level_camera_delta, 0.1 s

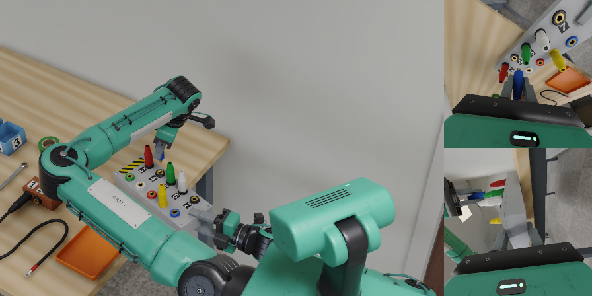R -75 1417 1275, -90 0 44, 0 100 0, 40. L -168 1295 1405, -33 94 7, -20 0 -98, 21. Camera 1438, 0 68 74, 100 0 0

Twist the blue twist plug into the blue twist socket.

R500498500501500501490 L513473460500516500479
